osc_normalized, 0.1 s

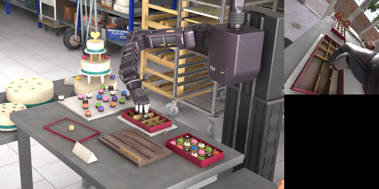R 418 -93 27, -3 4 -100, 3 100 4, 0, tips 12 31 105, 20 43 106, 6 45 105, -8 34 54, -18 33 48. Base. Camera 1372 1408 828, -49 -79 -37, -85 52 3

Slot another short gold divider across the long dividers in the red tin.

[0.000, 0.000, 0.000, 0.000, 0.000, 0.000, 1.00, 0.000, 0.000, 0.000, 0.000, 0.000, 0.000, 0.000, 0.000, 0.000, 0.000, 0.000, 0.000, 0.000, 0.000, 0.000, 0.000, 0.000, 0.000]
